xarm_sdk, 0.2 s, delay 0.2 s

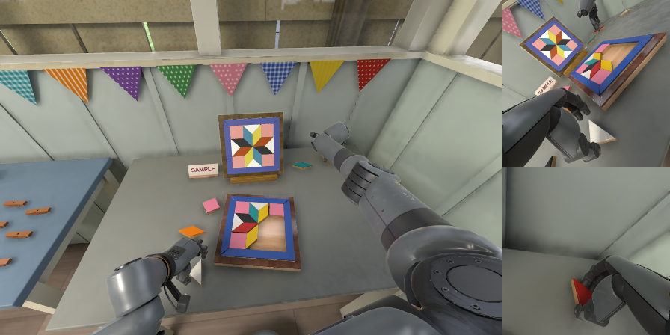R 692 -592 22, 0 0 -100, 61 -79 0, 32, tips 17 22 123, 26 71 125, 6 71 124, -13 40 62. L 365 71 45, 0 0 -100, -82 58 0, 54, tips 17 -12 123, 27 -82 125, 6 -82 124, -13 -40 66. Base. Camera 128 -24 625, 69 -22 -69, -30 -95 0
right.set_servo_cartesian([692.2, -592.1, 21.9, 180.0, 0.0, 37.8])
right.set_gripper_position(286)
right.move_thumb(16.8, 22.2, 123.3)
right.move_index(25.7, 71.2, 124.8)
right.move_middle(5.6, 70.8, 124.3)
right.move_ring(-13.2, 40.4, 62.1)
left.set_servo_cartesian([365.0, 70.9, 45.1, 180.0, 0.1, -125.4])
left.set_gripper_position(474)
left.move_thumb(16.7, -11.9, 123.5)
left.move_index(26.7, -81.8, 124.7)
left.move_middle(5.6, -82.1, 124.4)
left.move_ring(-13.1, -40.2, 66.5)
base.move(0.0, 0.0, 0.0)

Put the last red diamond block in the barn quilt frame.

right.set_servo_cartesian([686.2, -582.2, 52.4, 179.7, 0.2, 39.6])
right.set_gripper_position(155)
right.move_thumb(17.1, 25.7, 122.8)
right.move_index(25.8, 68.4, 124.5)
right.move_middle(5.6, 69.2, 124.0)
right.move_ring(-13.2, 41.3, 60.3)
left.set_servo_cartesian([365.1, 70.7, 45.2, 180.0, 0.1, -125.4])
left.move_thumb(16.8, -11.7, 123.5)
left.move_index(26.7, -82.7, 124.7)
left.move_middle(5.6, -81.6, 124.4)
left.move_ring(-13.1, -40.2, 66.6)
